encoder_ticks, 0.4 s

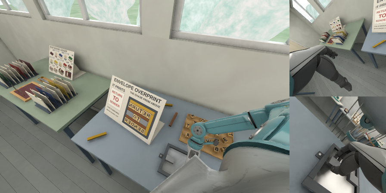R joints -2 74 -52 106 98 -52 -113, 133 -335 29, 0 0 -100, -50 86 0, 23, tips 15 27 124, 24 65 125, 7 65 125. L joints 33 50 -7 132 51 -107 37, 407 309 380, 0 0 -100, -100 0 0, 96, tips 15 12 123, 21 -106 124, 4 -106 125. Torso joints 495. Base. Head -33 43. Camera 92 -45 698, 62 -40 -68, -54 -84 0
2029,2887,1455,3252,3157,1462,764,23,15,27,124,24,65,125,7,65,125,2429,2619,1966,3552,2634,830,2469,96,15,12,123,21,-106,124,4,-106,125,495,0,0,2048,1677,2532

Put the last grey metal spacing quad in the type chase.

2029,2888,1455,3253,3157,1463,765,26,15,26,124,24,66,125,7,67,125,2429,2619,1966,3552,2634,830,2469,96,15,12,123,21,-106,124,4,-106,125,495,0,0,2048,1677,2532
